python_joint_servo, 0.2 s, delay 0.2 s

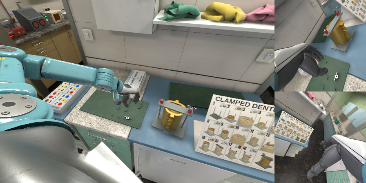R joints 68 108 -15 110 110 -99 15, 251 -468 548, 0 0 -100, 100 1 0, 96, tips 15 -12 123, 21 106 124, 4 106 125. L joints 61 86 -85 129 42 -44 52, 374 338 165, 0 0 -100, -98 18 0, 34, tips 15 -23 124, 24 -71 125, 6 -71 125. Torso joints 487. Base. Head 40 44. Camera 85 53 638, 55 46 -70, 64 -77 0
right.servo_j([1.194, 1.877, -0.257, 1.928, 1.928, -1.732, 0.263])
right.gripper.move(0.096)
right.move_thumb(0.015, -0.012, 0.123)
right.move_index(0.021, 0.106, 0.124)
right.move_middle(0.004, 0.106, 0.125)
left.servo_j([1.059, 1.508, -1.477, 2.251, 0.739, -0.769, 0.902])
left.gripper.move(0.034)
left.move_thumb(0.015, -0.023, 0.124)
left.move_index(0.024, -0.071, 0.125)
left.move_middle(0.006, -0.071, 0.125)
torso.move(0.487)
base.move(0.000, 0.000, 0.000)
head.move(0.699, 0.769)

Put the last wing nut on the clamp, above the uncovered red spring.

right.servo_j([1.193, 1.877, -0.255, 1.928, 1.927, -1.733, 0.263])
left.servo_j([0.882, 1.365, -1.569, 2.172, 0.277, -0.985, 1.602])
left.move_thumb(0.015, -0.022, 0.124)
left.move_middle(0.006, -0.072, 0.125)
